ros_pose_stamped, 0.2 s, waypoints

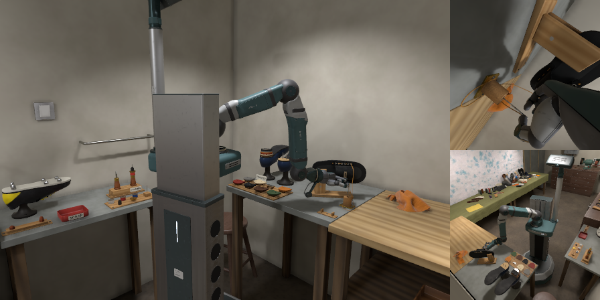R 438 -476 98, 7 -98 -17, 99 8 -7, 5, tips 17 33 106, 18 61 107, 7 45 68. Base. Camera -869 -701 495, 81 55 -19, 56 -83 0
pose: {position: {x: 0.4385, y: -0.4760, z: 0.0977}, orientation: {x: 0.502, y: 0.577, z: -0.455, w: 0.456}}
gripper: {position: 0.0053}
thumb: {thumb_x: 0.0169, thumb_y: 0.0327, thumb_z: 0.1063}
index: {index_x: 0.0180, index_y: 0.0614, index_z: 0.1073}
middle: {middle_x: 0.0067, middle_y: 0.0447, middle_z: 0.0675}
base: {forward: 0.0000, left: 0.0000, turn_left: 0.000}

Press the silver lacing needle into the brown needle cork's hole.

pose: {position: {x: 0.4375, y: -0.4646, z: 0.0978}, orientation: {x: 0.504, y: 0.579, z: -0.448, w: 0.458}}
gripper: {position: 0.0183}
thumb: {thumb_x: 0.0170, thumb_y: 0.0234, thumb_z: 0.1063}
index: {index_x: 0.0171, index_y: 0.0703, index_z: 0.1074}
middle: {middle_x: 0.0057, middle_y: 0.0437, middle_z: 0.0729}
base: {forward: 0.0002, left: 0.0000, turn_left: 0.000}
